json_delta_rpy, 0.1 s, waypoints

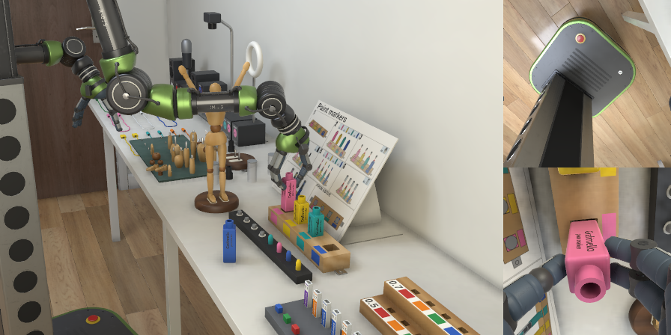R 480 -481 118, -6 1 -100, -97 25 6, 25, tips 0 -21 145, 12 21 146, -12 21 146. L 235 160 169, 0 0 -100, 57 -82 0, 126, tips 0 75 145, 12 -74 147, -12 -74 147. Base. Camera -507 -1597 697, 57 74 -34, 79 -61 1

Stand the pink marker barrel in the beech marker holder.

{"right": {"position": {"x": -0.1, "y": 0.1, "z": -15.8}, "rotation": {"roll": 0.0, "pitch": -0.1, "yaw": 0.0}, "grip": 0.08, "thumb": {"thumb_x": 0.0, "thumb_y": 10.2, "thumb_z": -3.1}, "index": {"index_x": 0.0, "index_y": -9.4, "index_z": -2.8}, "middle": {"middle_x": 0.0, "middle_y": -9.7, "middle_z": -3.0}}, "left": {"position": {"x": -0.1, "y": -0.2, "z": 0.1}, "rotation": {"roll": 0.0, "pitch": -0.1, "yaw": 0.0}}, "base": {"forward": 0.3, "left": 0.9, "turn_left": 0.0}}
